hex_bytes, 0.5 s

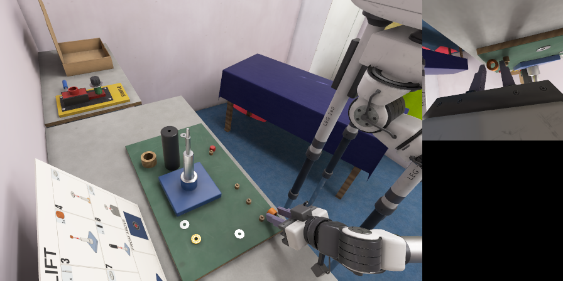R 199 571 348, -41 62 67, -86 -1 -51, 30. Base. Camera 606, 3 67 74, 100 -4 0

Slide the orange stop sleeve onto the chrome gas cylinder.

7FE80382E800800800FFF800800800
